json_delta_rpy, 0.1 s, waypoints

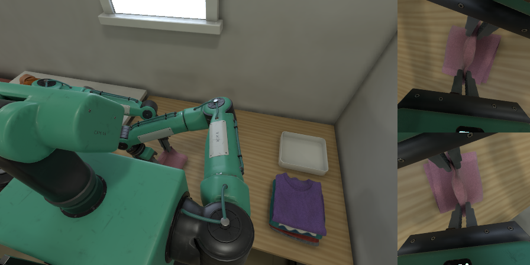R 369 99 78, 9 -40 -91, -22 -90 37, 9. L 459 84 79, -23 -33 -92, 10 93 -36, 7. Base. Camera -28 -255 871, 60 22 -77, 28 -96 -5

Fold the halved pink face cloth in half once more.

{"right": {"position": {"x": 3.0, "y": 16.1, "z": -18.8}, "rotation": {"roll": -3.1, "pitch": 0.2, "yaw": -0.7}, "grip": 0.05}, "left": {"position": {"x": 3.6, "y": 16.3, "z": -18.8}, "rotation": {"roll": -1.5, "pitch": 0.3, "yaw": 0.3}, "grip": 0.05}, "base": {"forward": -0.5, "left": 0.2, "turn_left": 0.0}}
